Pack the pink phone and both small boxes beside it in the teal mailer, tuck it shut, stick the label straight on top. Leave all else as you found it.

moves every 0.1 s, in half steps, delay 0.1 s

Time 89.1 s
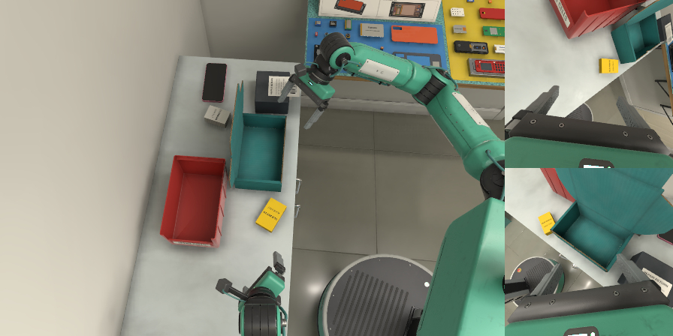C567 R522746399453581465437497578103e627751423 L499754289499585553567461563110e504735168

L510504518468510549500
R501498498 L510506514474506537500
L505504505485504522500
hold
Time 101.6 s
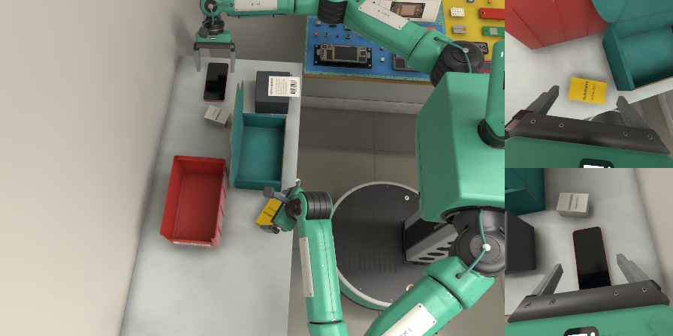C567 R460773458496585447400500507103e556726483 L508771333463590523553500585110e540736229

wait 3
R501498498 L502498500
hold
hold
R503498497
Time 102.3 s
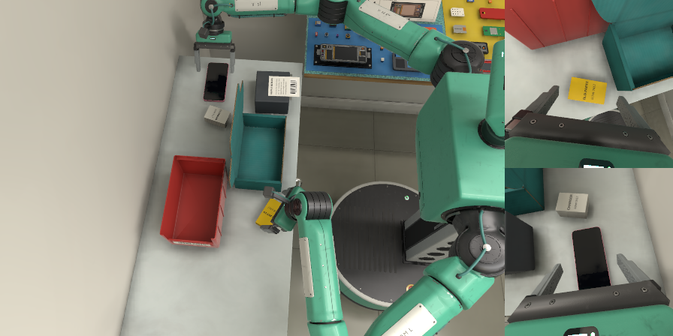C567 R460773458496585448400500507103e556726483 L508771333463590523553500585110e540736229

hold
hold
R502524489
R502548481
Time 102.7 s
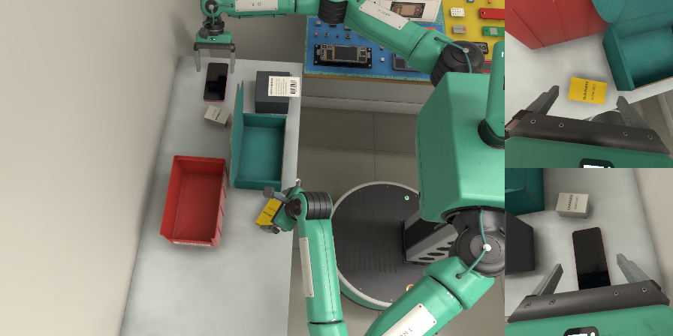C567 R460775457496585448400500507103e556727482 L508771333463590523553500585110e540736229

R501554479
R501540485
R504522491
hold
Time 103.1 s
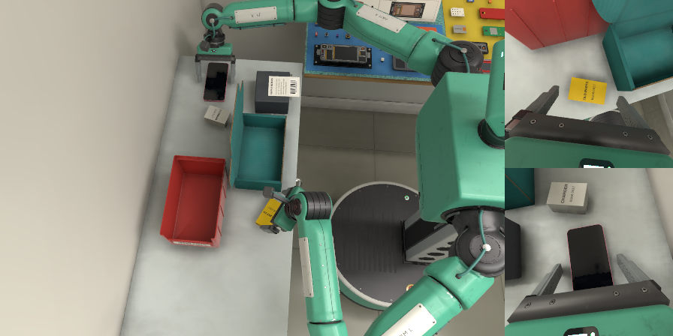C567 R460784454496585447400500507103e556731482 L508771333463590523553500585110e540736229

hold
hold
R501500498500500500466
hold
hold
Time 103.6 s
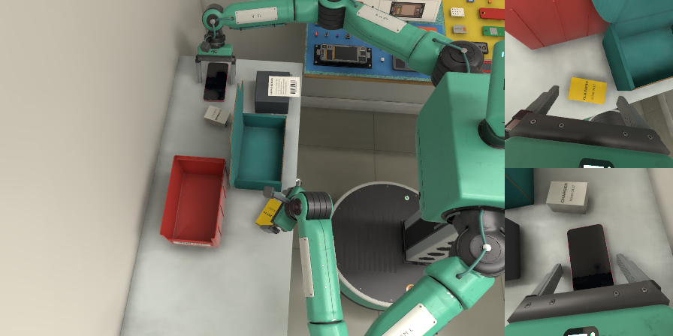C567 R460784454496585447400500507089e556732481 L508771333463590523553500585110e540736229

hold
R506494499
R515464501500500498500
R529428501500500498492
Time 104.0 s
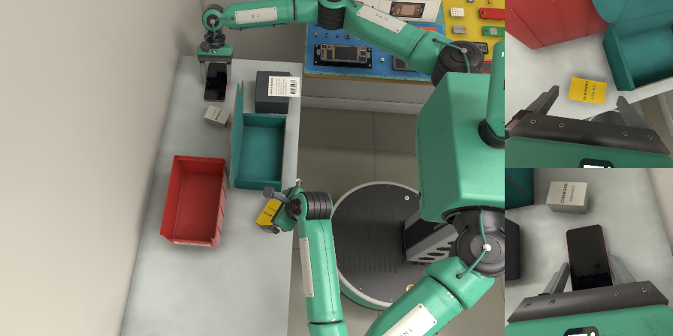C567 R460784454496585447400500507075e556732482 L508771333463590523553500585110e540736229

R563412505501498496500e545456549
R596418508502498493500
R615428507502498491500
R618436503500496492500
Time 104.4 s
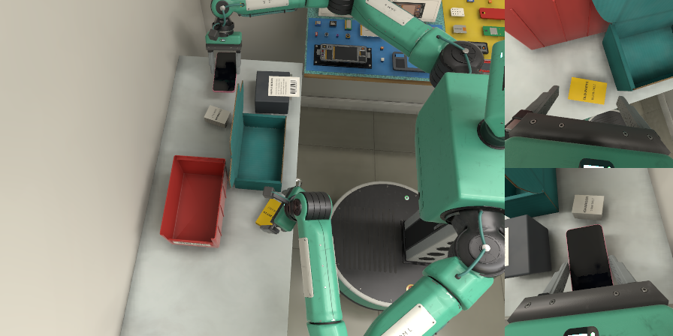C567 R475767456499586449400503507075e570723496 L508771333463590523553500585110e540736229

R616444485501496494500
R610452461503498497500
R592468429504500501500
R571480403501502506500
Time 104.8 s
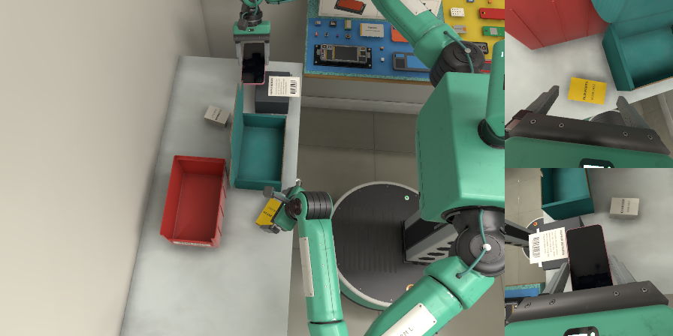C567 R498757451502587452400505506075e587720506 L508771333463590523553500585110e540736229

R548496382500502510500e504494501
R530506376501502514500
R516510371501502514500
R508510371500502510500
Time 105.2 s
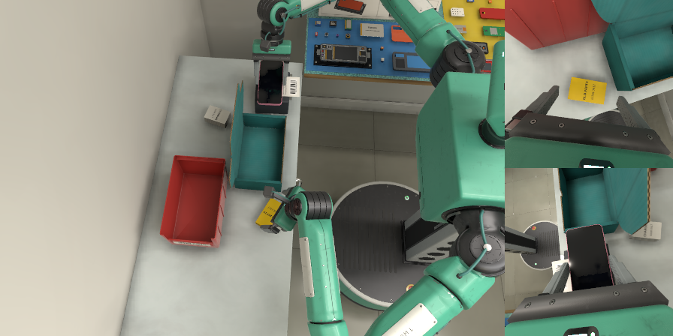C567 R507757427494588453400497508075e585719505 L508771333463590523553500585110e540736229

R500508370498502507500e431500461
R492506370497502503500e420498451
R478502376493502496500e411502439
R469502380489502490500e409508429
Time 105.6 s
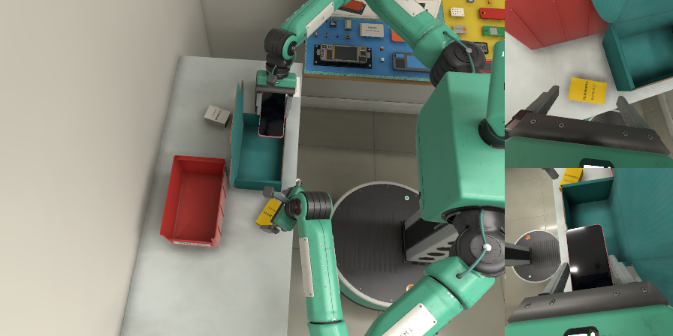C567 R505759400490587452401493509075e569719495 L508771333463590523553500585110e540736229

R469512407492502492500e430512441
R479522439494500493500e452516456
R491516471495500497500
R498502492
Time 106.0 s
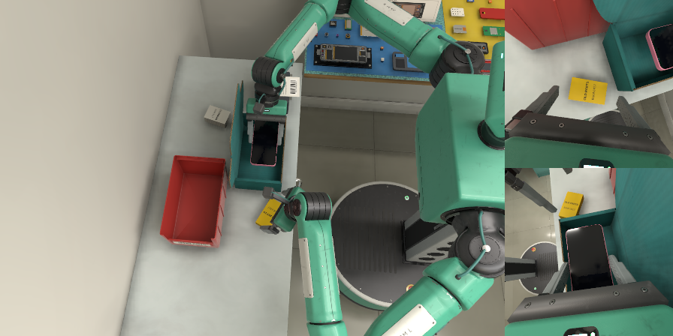C567 R500763382495585448400501510075e559722486 L507771333463590523553500585110e540737229

hold
hold
hold
hold
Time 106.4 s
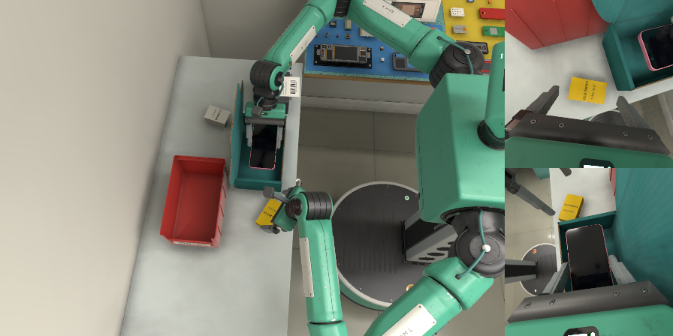C567 R499763382495585447401500510075e558722486 L508771333463590523553500585110e540737229

R502498501
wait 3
R499532502 L497524505
R497566503 L492548508
R499578502 L490556511
